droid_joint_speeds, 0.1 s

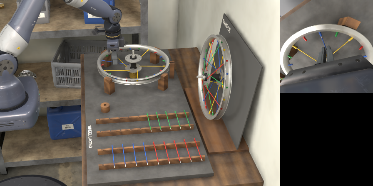R joints -27 46 79 -2 53 -140, 515 224 88, 4 -1 -100, 21 98 0, 6. Torso joints 542. Base. Camera 334 -1432 1036, 14 82 -56, 98 -17 0

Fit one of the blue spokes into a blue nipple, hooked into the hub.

[0.00, 0.00, 0.00, 0.00, 0.00, 0.00, 0.87, 0.000, 0.000, 0.000, 0.00]
